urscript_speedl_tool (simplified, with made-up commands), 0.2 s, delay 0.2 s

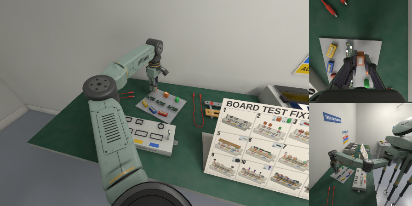R -1 456 627, 0 100 1, 54 -1 84, 19. Base. Head -3 43. Camera 533, 0 69 73, 100 0 0

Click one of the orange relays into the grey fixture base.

speedl(in_tool([0.004, -0.219, -0.017, -0.01, -0.02, -0.26]), a=5)
rq_move(255)
set_base([0.000, 0.000, 0.00])
set_head([0.00, 0.00])
